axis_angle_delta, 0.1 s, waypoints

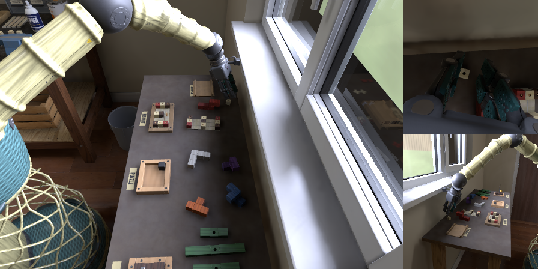R 990 -89 71, 27 -32 -91, -76 -65 0, 31. Base. Camera 400 -803 779, 36 58 -73, 86 -52 1

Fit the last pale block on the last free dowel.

position: 0.8 -0.1 -0.9; rotation: -0.13 -0.98 0.12 0.6
base: 0.0 0.0 0.0
